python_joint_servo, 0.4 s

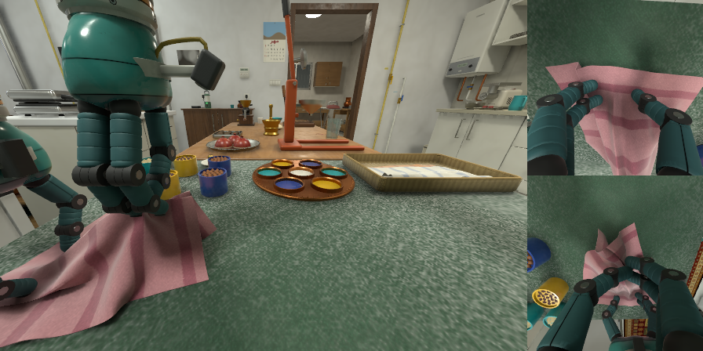R joints 119 21 -77 99 92 -87 -77, 364 116 87, 1 0 -100, -100 0 -1, 0, tips 0 14 137, 12 21 145, -12 23 145. L joints 129 85 -124 141 -99 57 78, 336 246 18, -1 -1 -100, 100 -1 -1, 42, tips 0 31 146, 12 -31 147, -12 -25 147. Torso joints 395. Base. Head 0 22. Camera 190 0 178, 93 0 -38, 0 -100 0
right.servo_j([2.069, 0.368, -1.353, 1.730, 1.612, -1.515, -1.343])
right.gripper.move(0.000)
right.move_thumb(0.000, 0.014, 0.137)
right.move_index(0.012, 0.021, 0.145)
right.move_middle(-0.012, 0.023, 0.145)
left.servo_j([2.246, 1.487, -2.165, 2.457, -1.729, 0.995, 1.365])
left.gripper.move(0.042)
left.move_thumb(0.000, 0.031, 0.146)
left.move_index(0.012, -0.031, 0.147)
left.move_middle(-0.012, -0.025, 0.147)
torso.move(0.395)
base.move(0.000, 0.000, 0.000)
head.move(-0.002, 0.385)

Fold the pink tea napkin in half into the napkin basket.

right.servo_j([2.069, 0.368, -1.352, 1.729, 1.613, -1.516, -1.344])
right.move_thumb(0.000, 0.026, 0.126)
right.move_index(0.012, 0.000, 0.137)
right.move_middle(-0.012, 0.003, 0.138)
left.servo_j([2.239, 1.484, -2.168, 2.454, -1.735, 0.988, 1.366])
left.gripper.move(0.038)
left.move_index(0.012, -0.030, 0.147)
left.move_middle(-0.012, -0.019, 0.147)
head.move(0.000, 0.383)
